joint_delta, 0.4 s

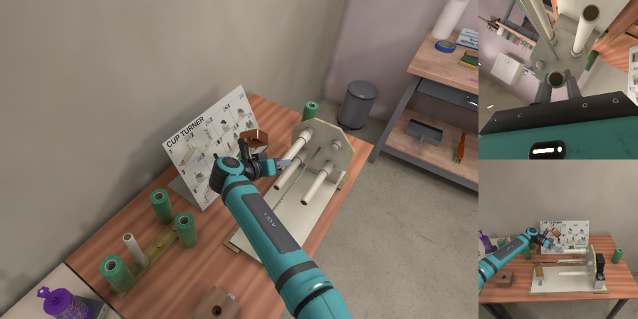R joints 45 8 90 -69 80 51, 412 -646 251, -57 -73 -37, 72 -23 -65, 26. Base. Camera 373 -38 948, 19 -63 -76, -95 -31 2

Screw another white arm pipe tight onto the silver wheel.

R511482507553437605515 B500500500
